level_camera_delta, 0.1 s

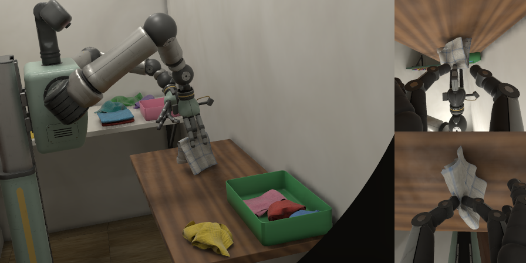R -70 558 1896, 5 100 5, 29 4 -96, 0, tips 0 -9 144, 23 77 145, 0 9 146, -23 77 145. L -109 545 2115, 28 56 -78, 96 -17 22, 30, tips 0 25 145, 23 -102 129, 0 -23 147, -23 -100 132. Base. Camera 686, -3 27 96, 100 9 0

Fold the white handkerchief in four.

R500475500500500498499t500507497i500501500m500489495r500500500 L500500500500500500501t500500500i500500500m500500500r500496496 B500500500
